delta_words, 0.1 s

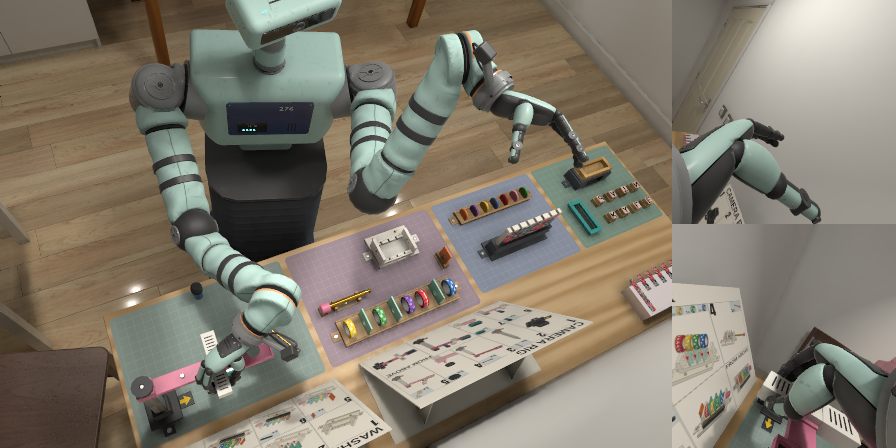R -76 947 182, -1 93 -38, -92 -16 -37, 21, tips 13 21 104, 18 55 105, 4 55 105. L 370 513 416, 7 12 -99, -100 3 -7, 81, tips 13 10 103, 18 -89 104, 3 -89 105. Base. Camera 1172, 12 87 49, 99 -14 0

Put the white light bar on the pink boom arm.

R right 0 tipnear 1 close 15t502517495i499491497m500493498 L right 0 B500500500
